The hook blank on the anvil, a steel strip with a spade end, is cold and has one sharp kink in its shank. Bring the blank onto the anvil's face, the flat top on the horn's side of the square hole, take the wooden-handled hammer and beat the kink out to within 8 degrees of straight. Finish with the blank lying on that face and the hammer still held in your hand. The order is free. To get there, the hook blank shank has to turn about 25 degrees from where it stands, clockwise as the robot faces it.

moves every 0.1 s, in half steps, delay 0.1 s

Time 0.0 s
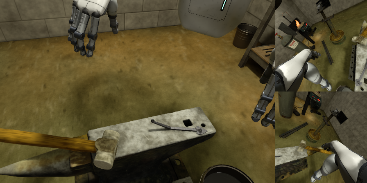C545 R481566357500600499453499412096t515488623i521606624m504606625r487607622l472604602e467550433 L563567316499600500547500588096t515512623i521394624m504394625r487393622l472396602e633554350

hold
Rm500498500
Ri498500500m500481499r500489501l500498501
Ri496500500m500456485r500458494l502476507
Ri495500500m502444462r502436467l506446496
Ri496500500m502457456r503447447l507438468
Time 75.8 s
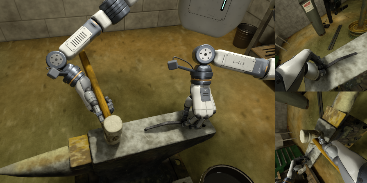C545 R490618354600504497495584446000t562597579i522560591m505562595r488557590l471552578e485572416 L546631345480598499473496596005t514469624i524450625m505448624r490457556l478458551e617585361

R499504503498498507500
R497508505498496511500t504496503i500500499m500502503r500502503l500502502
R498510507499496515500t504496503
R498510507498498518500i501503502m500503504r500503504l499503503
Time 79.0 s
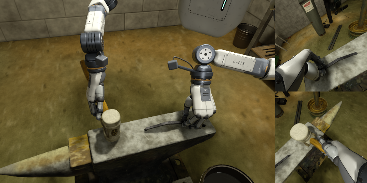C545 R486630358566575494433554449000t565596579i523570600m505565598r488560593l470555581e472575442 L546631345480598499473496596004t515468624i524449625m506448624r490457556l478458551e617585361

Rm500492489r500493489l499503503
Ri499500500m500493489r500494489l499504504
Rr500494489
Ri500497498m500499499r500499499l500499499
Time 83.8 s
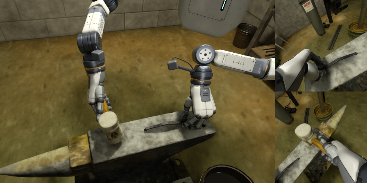C545 R489626352572567484438553442000t563598578i522557595m505543577r488538569l471546573e473576443 L546631345481598499473496596004t515468624i524449625m506448624r490457556l478458551e617585361

R498484501492498501500l500499498 L497498499
R500478500491494503500 L495498497500502500500
R499470498489490504500 L490496495500506500500
R501464497491486503500 L487496494500506500500
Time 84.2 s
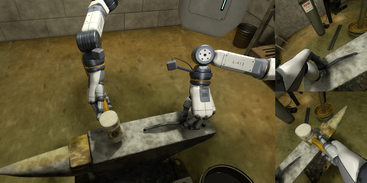C545 R489624353572568487441552439000t563598578i521557595m505543577r488538569l471545573e473576443 L545631344481598499475496597004t515468624i524449625m506448624r490457556l478458551e617584361

R504462499491484505500 L485496492500506500500
R506462500489482506500 L482496491500508500500
R508466499489480504500r500500496 L482496491498508501500
R506468500489482504500 L482496491499506503500
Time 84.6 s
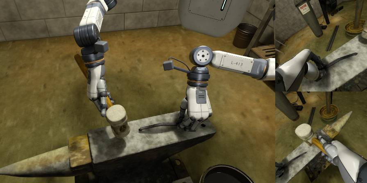C545 R491618353572569496448550431000t563598578i522557595m505543577r488538569l471545573e472573441 L541631342481598500480496598004t515468624i524449625m506448624r490457556l478458551e614584360

R509472503491482503500 L484498491500508500500
R511474502491482503500 L482498489500508500500
R515478501491480503500 L482500491500508500500
R516482503491480503500m500499496 L482498491501508502500
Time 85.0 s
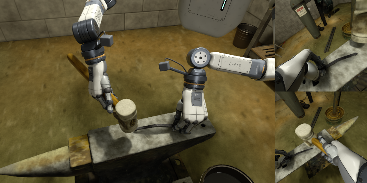C545 R494615354570571506457548424000t563598578i522557595m505543577r488538568l471545573e472572439 L537631340481598501486496599004t515468624i524449625m506448624r490457556l478458551e612583359

R516486505491482503500 L484498491500506500500
R516490505490482501500 L484500491498506501500
R519494506490482501500 L484500491498508501500
R522496508490482501500 L487500492500506500500
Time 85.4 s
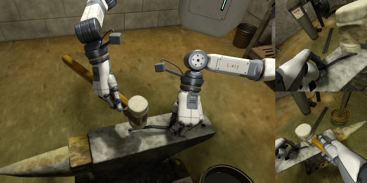C545 R497615356566573514467546418000t563598578i522557595m506543577r488538568l471545573e473572437 L533631338481598502492496600004t515468624i524449625m506448624r490457556l478458551e610582359

R522498508490482501500 L488500496500504500500
R519500506492484501500 L492500496
R515500506492488501500 L497500499500502500500
R509498503491492499500 L498502501
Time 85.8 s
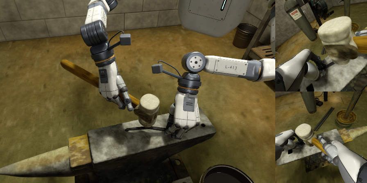C545 R502617357562575521476544414000t563598578i522557595m506543577r488538568l471545573e473573436 L531631337481598503494496600004t515468624i524449625m506448624r490457556l478458551e609582359

R504494501
L501500502
hold
hold
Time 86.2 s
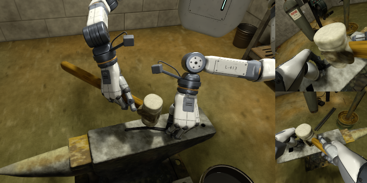C545 R502617358562576522477544413000t563598578i522557595m506543577r488538568l471545573e473573436 L531631337481598503494496600004t515468624i524449625m506448624r490457556l478458551e609582359

hold
R499372492473500465500
R501262483454502431500e473468532
R501242478441504425500l500499498e482478527
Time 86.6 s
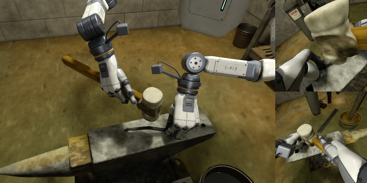C545 R503593355578562512485536408000t564598578i521559596m506543577r489538568l471544573e471569439 L531631337481598503494496600004t515468624i524449625m506448624r490457556l478458551e609582359

R501346497457500441500e497506522
R497546503496498499500e506520513
R493724504534500558500e516526490
R504810505556498585500i500497497m500500496r500501496e534540457
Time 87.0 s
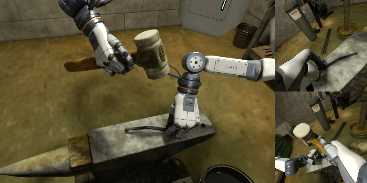C545 R503598355579561510486534407000t565597578i522556594m505542576r488537567l471543572e472572440 L531631337481598503494496600004t515468624i524449625m506448624r490457556l478458551e609582359

R509788497552498584500e557546424
R505608496519498542500e525514462
R496422518491496492500i500497497m500500496r500500497l500499498e474478530
R493300511470500455500i500497496m500501494e453460556
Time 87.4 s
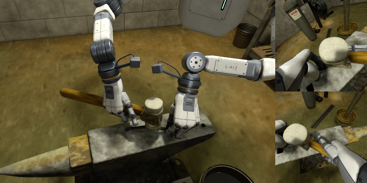C545 R503624356559578523476544414000t566596579i522554594m505541576r489537567l471543572e475575434 L531631337481598503494496600004t514469624i524450625m506449624r490457556l478458551e609582359

R496226495453502429500t497501500e459456548
R508230491444500422500t500499501r499501495l500500498e477474533
R504312499454500433500e496502520
R496506501491498486500m500500495e506516511
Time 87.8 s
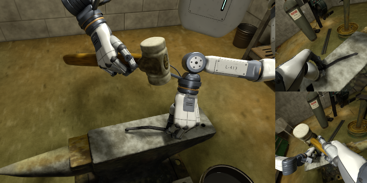C545 R504575355589546503491524403000t565597578i522555593m505540575r489535566l471542571e470569441 L531631337481598503494496600005t514469624i524450625m506449624r490457556l478458551e609582359

R491694503529498549500r500502495
R501804508553498583500m500500495r500501496
R510800499553498588500r500501496
R508646497526498552500
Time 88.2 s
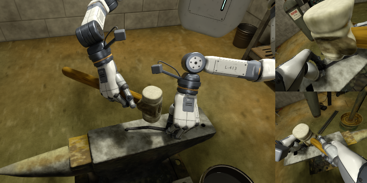C545 R503628355559577524474546415000t566597576i522552590m505538572r488534564l472542571e477577432 L531631337481598503494496600005t515469624i524450625m506448624r490457556l478458551e609582359

R497450509494498502500i500498496m500500495r500501496l500499498e482482515
R493398517490500482500i500498496m500501495e466472537
R491424503489500487500e480478517
Rl500500498e495492504
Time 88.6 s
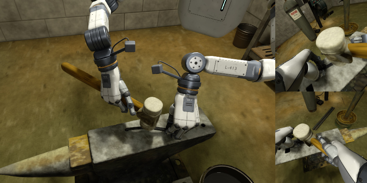C545 R502618356561576522476543413000t565597578i522553591m505538572r489534564l472541571e474573435 L531631337481598503494496600005t514469624i524450625m506449624r490457556l478458551e609582359

R499490498t499499502r499501496
R499488496
R501414496481500475500l500500498
R503304495459502440500
